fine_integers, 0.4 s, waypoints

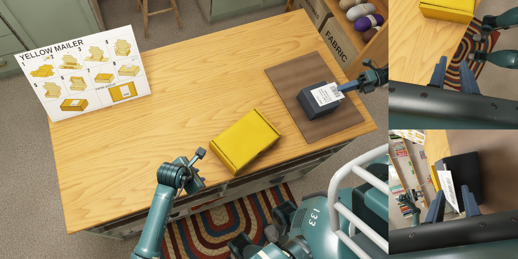R 398 -479 87, 36 86 -37, -6 -37 -92, 30. L 400 202 177, -1 -42 -91, -100 0 1, 24. Base. Camera 209 344 1139, 32 -21 -92, -55 -84 0
39778,-47872,8655,-19414,3059,-3204,3013,39971,20237,17700,19837,-19787,4223,2396,0,0,0

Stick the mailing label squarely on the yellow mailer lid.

39787,-47893,8668,-19513,2934,-3307,13,39979,20248,17699,19839,-19788,4227,2396,51,11,8
